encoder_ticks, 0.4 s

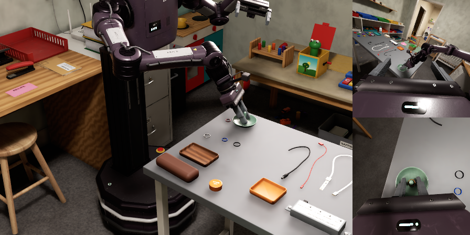R joints 76 33 -85 94 -61 -33 -57, 593 -60 825, 51 16 -85, 30 -95 0, 28. L joints -2 54 31 130 -60 24 -93, 448 188 1107, 48 -86 -17, -82 -51 25, 110. Torso joints 644. Camera 1336 -1285 1666, -57 65 -51, 76 65 -3
2907,2420,1086,3123,1352,1674,1398,28,2029,2665,2400,3524,1367,2323,990,110,644

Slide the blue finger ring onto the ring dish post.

2967,2435,1105,3152,1272,1709,1465,32,2034,2668,2400,3524,1366,2323,996,110,641
